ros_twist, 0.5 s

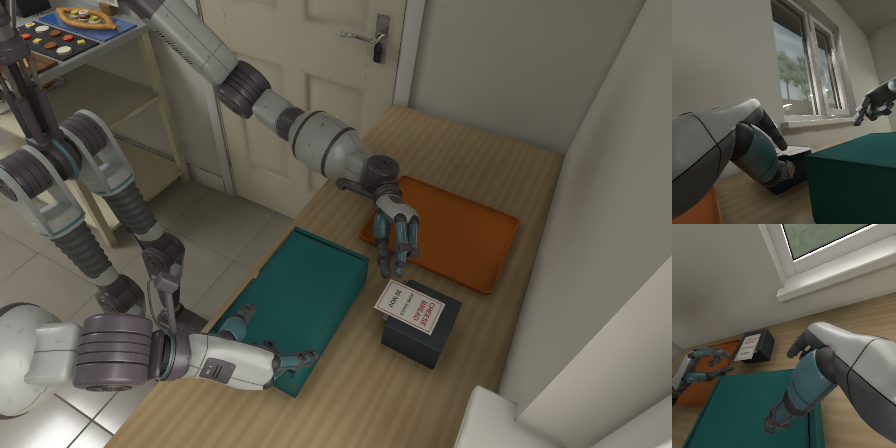R 694 -187 136, 0 80 -61, 98 -13 -17, 75, tips 20 -7 153, 21 123 154, 9 54 93. L 802 64 82, 30 -80 -52, -61 26 -75, 11, tips 22 -36 153, 23 -80 155, 8 -54 93. Base. Camera 919 -467 783, -28 61 -74, 89 45 3

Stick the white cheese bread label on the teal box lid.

right_twist: {linear: {x: -0.015, y: 0.031, z: 0.017}, angular: {x: -0.58, y: -0.14, z: -0.10}}
right_gripper: {position: 0.075}
right_thumb: {thumb_x: 0.000, thumb_y: 0.000, thumb_z: 0.000}
right_index: {index_x: 0.000, index_y: 0.000, index_z: 0.000}
right_middle: {middle_x: 0.000, middle_y: 0.000, middle_z: 0.000}
left_twist: {linear: {x: 0.000, y: 0.000, z: -0.001}, angular: {x: 0.00, y: 0.00, z: 0.00}}
left_gripper: {position: 0.011}
left_thumb: {thumb_x: 0.000, thumb_y: 0.000, thumb_z: 0.000}
left_index: {index_x: 0.000, index_y: 0.000, index_z: 0.000}
left_middle: {middle_x: 0.000, middle_y: 0.000, middle_z: 0.000}
cmd_vel: {linear: {x: 0.000, y: 0.000}, angular: {z: 0.000}}
